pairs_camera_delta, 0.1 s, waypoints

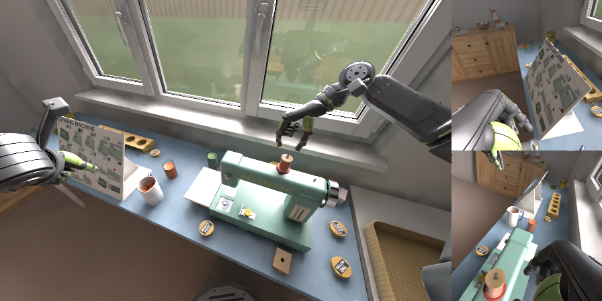R 193 -18 476, -13 92 38, -93 -25 29, 23, tips 15 21 124, 15 74 126, 6 43 74, -10 40 66, -21 39 60. L -364 45 415, 12 30 95, 97 16 -17, 2, tips 15 -34 124, 16 -60 125, 7 -43 74, -10 -40 66, -21 -39 59. Base. Camera 636, 0 -74 -68

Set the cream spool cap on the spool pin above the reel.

R: position x=+4 y=-2 z=-2 rotation rx=-0.6 ry=+1.5 rz=+2.0 grip=-1 thumb thumb_x=+0 thumb_y=-1 thumb_z=+0 index index_x=+0 index_y=+0 index_z=+0 middle middle_x=+0 middle_y=+0 middle_z=+0 ring ring_x=+0 ring_y=+1 ring_z=-1 little little_x=+0 little_y=+0 little_z=+0 | L: position x=+0 y=+0 z=+0 rotation rx=-0.6 ry=+1.5 rz=+2.1 grip=+11 thumb thumb_x=-1 thumb_y=+13 thumb_z=+0 index index_x=-1 index_y=-12 index_z=+0 middle middle_x=+0 middle_y=+0 middle_z=+0 ring ring_x=+0 ring_y=+0 ring_z=+0 little little_x=+0 little_y=+0 little_z=+0 | base forward=+0 left=+0 turn_left=+0.0
